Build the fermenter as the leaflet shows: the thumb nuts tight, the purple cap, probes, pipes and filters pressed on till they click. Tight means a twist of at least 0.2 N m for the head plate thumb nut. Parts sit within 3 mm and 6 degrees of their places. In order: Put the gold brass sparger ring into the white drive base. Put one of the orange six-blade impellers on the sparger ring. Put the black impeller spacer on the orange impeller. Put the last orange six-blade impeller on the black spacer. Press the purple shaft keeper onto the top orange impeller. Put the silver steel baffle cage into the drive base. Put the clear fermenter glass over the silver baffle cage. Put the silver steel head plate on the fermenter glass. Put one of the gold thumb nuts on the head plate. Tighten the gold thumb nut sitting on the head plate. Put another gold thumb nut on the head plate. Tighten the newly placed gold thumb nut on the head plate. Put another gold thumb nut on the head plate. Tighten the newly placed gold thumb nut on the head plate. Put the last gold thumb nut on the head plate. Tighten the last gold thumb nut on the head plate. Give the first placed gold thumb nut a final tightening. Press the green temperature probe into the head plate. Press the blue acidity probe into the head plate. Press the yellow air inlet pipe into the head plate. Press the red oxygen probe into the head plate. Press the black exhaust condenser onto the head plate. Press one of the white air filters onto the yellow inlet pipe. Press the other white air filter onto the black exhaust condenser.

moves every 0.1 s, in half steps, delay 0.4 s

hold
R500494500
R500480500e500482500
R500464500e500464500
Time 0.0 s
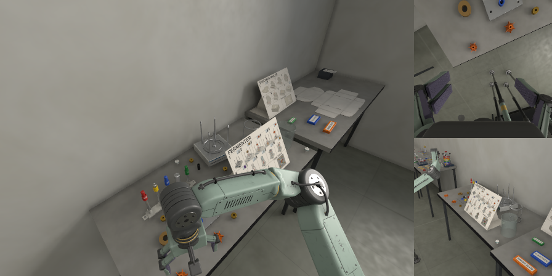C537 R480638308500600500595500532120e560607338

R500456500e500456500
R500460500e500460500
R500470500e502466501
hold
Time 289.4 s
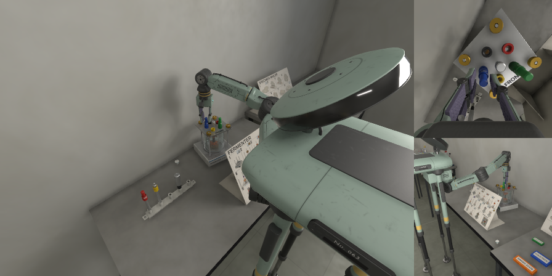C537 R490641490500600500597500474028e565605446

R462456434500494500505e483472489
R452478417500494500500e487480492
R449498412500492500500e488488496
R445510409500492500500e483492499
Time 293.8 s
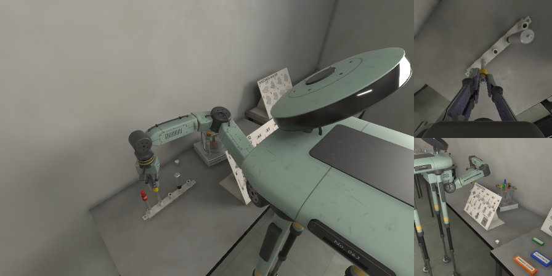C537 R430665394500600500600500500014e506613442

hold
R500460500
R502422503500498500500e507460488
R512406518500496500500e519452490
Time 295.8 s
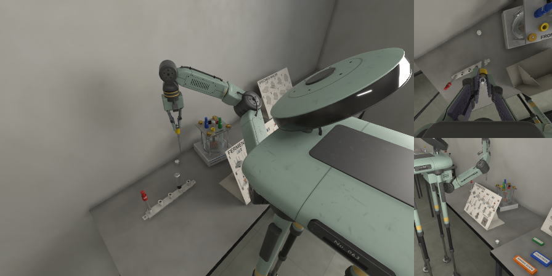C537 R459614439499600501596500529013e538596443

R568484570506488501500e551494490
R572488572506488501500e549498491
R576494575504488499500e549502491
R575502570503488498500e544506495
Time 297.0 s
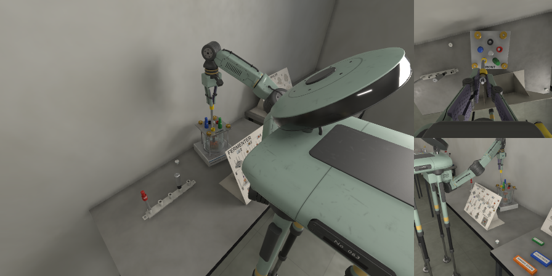C537 R500609480498600503586500550013e568592438

R497512507493500497500e488498503
R494522506
R498526504499500498500
R501518502
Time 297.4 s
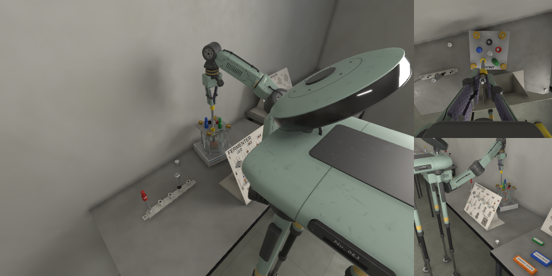C537 R500609481498600503586500550013e568592438

hold
R500500500
hold
R500504500
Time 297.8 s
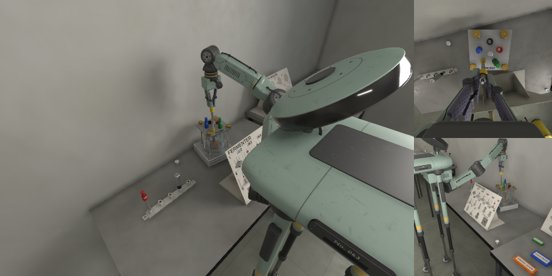C537 R499614482500600500586500550013e567593439

R500528500
R500556500
R500580500e530534509
R500590500e532536508
R500582500e525536510
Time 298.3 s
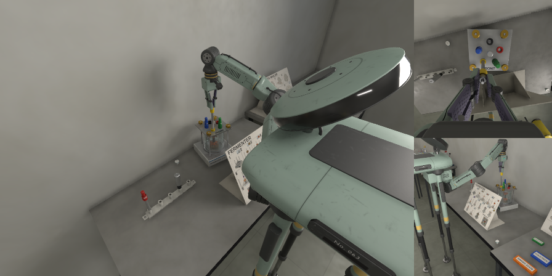C537 R499615482500600500586500550013e568594439

R500570500e520532508
R500554500
R500540500
R500532500
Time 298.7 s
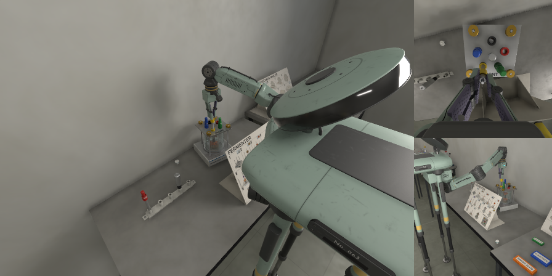C537 R499633482500600500586499550013e573601441

R499534498
R498536501
hold
hold
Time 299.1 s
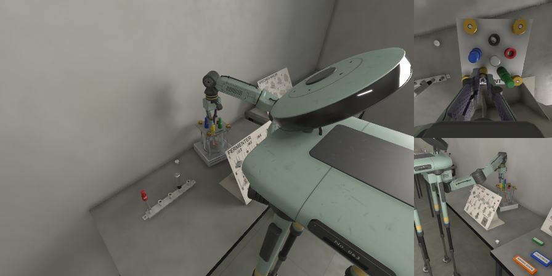C537 R499642482500600501586500550013e576606442

R497516499
R497498499
R497494499
hold
hold
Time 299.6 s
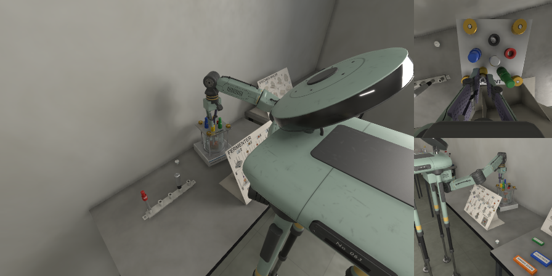C537 R499642482499600502586500550013e577607443

R497494499498500501515
hold
hold
hold
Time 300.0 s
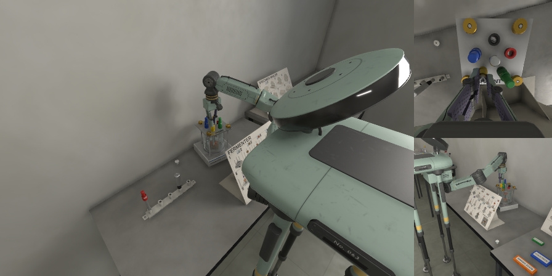C537 R499642482500600500586499550013e576607443

hold
hold
R500486500e498486494
R500464500
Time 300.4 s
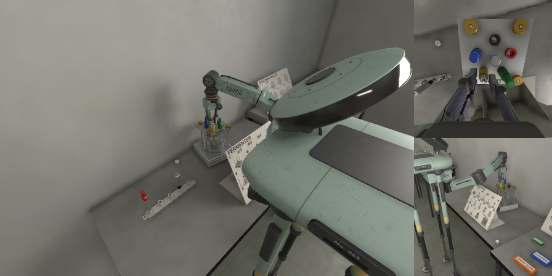C537 R499642482500600500587500550028e576607443

R491446487502500499505
R471442464
R450454439e471466493
R440476427500500500500e471472495
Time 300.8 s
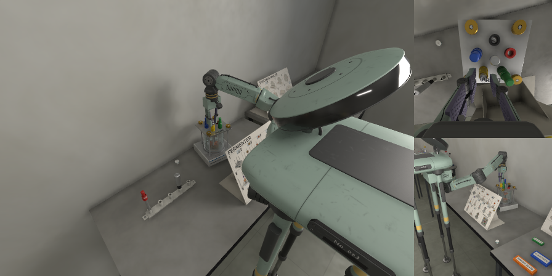C537 R499639482500600500586500550028e576606442

R434492419e468480499
R433504417e465484501
R433510417e462486501
R432514418e453502512
